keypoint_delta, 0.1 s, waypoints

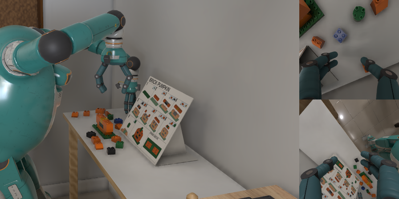R -111 355 1441, 1 100 1, -98 1 20, 56, tips 0 -37 146, 12 36 147, -12 36 147. L -71 613 2061, -2 100 -6, 22 7 97, 56, tips 0 37 146, 12 -36 146, -12 -36 146. Base. Camera 681, 1 26 97, 100 -4 0

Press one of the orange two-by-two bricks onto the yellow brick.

R501500500498501500498500499t500500500i500500500m500500501 L548510534477496518531504506t500500500i500500500m500500500 B500500500
